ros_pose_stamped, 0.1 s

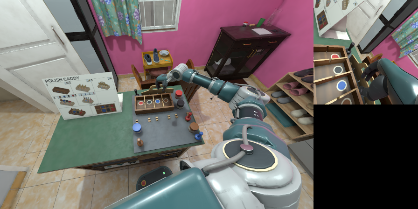R 596 -257 148, 3 3 -100, 89 45 4, 19, tips 15 29 125, 24 64 126, 6 64 125, -10 40 66, -22 39 60. Base. Head -22 55. Camera 120 -33 701, 53 -21 -82, -38 -93 0
pose: {position: {x: 0.5961, y: -0.2567, z: 0.1480}, orientation: {x: 0.524, y: 0.852, z: 0.020, w: 0.004}}
gripper: {position: 0.0193}
thumb: {thumb_x: 0.0146, thumb_y: 0.0293, thumb_z: 0.1249}
index: {index_x: 0.0240, index_y: 0.0637, index_z: 0.1255}
middle: {middle_x: 0.0064, middle_y: 0.0636, middle_z: 0.1252}
ring: {ring_x: -0.0102, ring_y: 0.0405, ring_z: 0.0662}
little: {little_x: -0.0216, little_y: 0.0392, little_z: 0.0598}
base: {forward: 0.0000, left: 0.0000, turn_left: 0.000}
head: {pan: -0.385, tilt: 0.960}

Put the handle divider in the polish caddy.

pose: {position: {x: 0.6099, y: -0.2572, z: 0.1503}, orientation: {x: 0.591, y: 0.806, z: 0.020, w: 0.010}}
gripper: {position: 0.0195}
thumb: {thumb_x: 0.0147, thumb_y: 0.0288, thumb_z: 0.1241}
index: {index_x: 0.0239, index_y: 0.0636, index_z: 0.1255}
middle: {middle_x: 0.0065, middle_y: 0.0641, middle_z: 0.1253}
ring: {ring_x: -0.0102, ring_y: 0.0405, ring_z: 0.0659}
little: {little_x: -0.0213, little_y: 0.0392, little_z: 0.0598}
head: {pan: -0.383, tilt: 0.960}
